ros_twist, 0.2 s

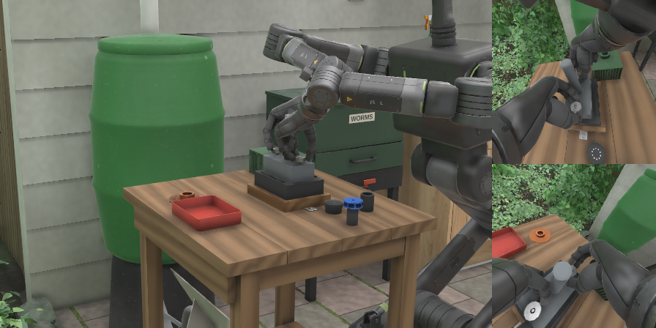R 531 -50 121, 31 14 -94, 41 -91 0, 24, tips 15 27 124, 24 67 125, 6 66 125, -10 40 66, -22 39 59. L 532 47 122, -31 -14 -94, -41 91 0, 24, tips 15 -27 124, 24 -66 126, 6 -67 125, -10 -40 66, -21 -39 59. Base. Camera 1424 1340 519, -48 -84 -26, -87 50 1

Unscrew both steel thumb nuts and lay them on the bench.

right_twist: {linear: {x: 0.000, y: 0.000, z: 0.000}, angular: {x: 0.00, y: 0.00, z: -0.02}}
right_gripper: {position: 0.020}
right_thumb: {thumb_x: 0.000, thumb_y: -0.014, thumb_z: 0.000}
right_index: {index_x: 0.000, index_y: -0.015, index_z: 0.000}
right_middle: {middle_x: 0.000, middle_y: 0.000, middle_z: 0.000}
right_ring: {ring_x: 0.000, ring_y: 0.000, ring_z: 0.000}
right_little: {little_x: 0.000, little_y: 0.000, little_z: 0.000}
left_twist: {linear: {x: 0.000, y: 0.000, z: 0.000}, angular: {x: 0.00, y: 0.00, z: 0.00}}
left_gripper: {position: 0.005}
left_thumb: {thumb_x: 0.000, thumb_y: -0.012, thumb_z: 0.000}
left_index: {index_x: 0.000, index_y: 0.018, index_z: 0.001}
left_middle: {middle_x: 0.000, middle_y: -0.010, middle_z: -0.004}
left_ring: {ring_x: 0.000, ring_y: 0.000, ring_z: 0.000}
left_little: {little_x: 0.000, little_y: 0.000, little_z: 0.000}
cmd_vel: {linear: {x: 0.000, y: 0.000}, angular: {z: 0.00}}
